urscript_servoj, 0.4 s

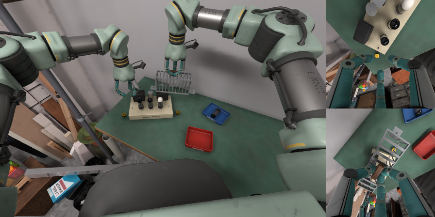R joints 105 19 -100 71 -113 106 31, 601 -112 258, 9 -2 -100, -97 24 -9, 8, tips 0 -20 147, 5 5 146, -6 5 145. L joints 101 20 -105 77 -108 98 -99, 571 110 188, 0 1 -100, -55 -83 -1, 41, tips 0 29 147, 25 -14 147, -25 -14 147. Torso joints 437. Base. Head -6 50. Camera 95 -4 609, 64 -7 -77, -11 -99 0
servoj([1.8267, 0.3351, -1.7466, 1.2461, -1.9765, 1.8472, 0.5467]) # right
rq_move(241) # right
set_thumb([0.000, -0.020, 0.147]) # right
set_index([0.005, 0.005, 0.146]) # right
set_middle([-0.006, 0.005, 0.145]) # right
servoj([1.7575, 0.3464, -1.8365, 1.3434, -1.8792, 1.7096, -1.7223]) # left
rq_move(181) # left
set_thumb([0.000, 0.029, 0.147]) # left
set_index([0.025, -0.014, 0.147]) # left
set_middle([-0.025, -0.014, 0.147]) # left
set_torso([0.437])
set_base([0.000, 0.000, 0.0000])
set_head([-0.1080, 0.8742])

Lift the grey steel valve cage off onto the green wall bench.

servoj([1.7575, 0.3984, -1.7863, 1.0443, -1.9885, 1.7999, 0.4923]) # right
rq_move(254) # right
set_thumb([0.000, -0.009, 0.142]) # right
set_index([-0.007, -0.004, 0.138]) # right
set_middle([0.004, -0.002, 0.138]) # right
servoj([1.6836, 0.0755, -1.8125, 1.1327, -1.8876, 1.6972, -1.6468]) # left
set_base([0.000, 0.000, -0.0002])
